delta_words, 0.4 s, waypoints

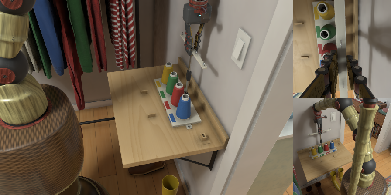R 183 514 867, 1 100 1, 98 -1 22, 16. Base. Camera 786, 0 67 74, 100 0 0

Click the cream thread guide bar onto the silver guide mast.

R up 3 near 1 tipaway 0 close 9 B501500500
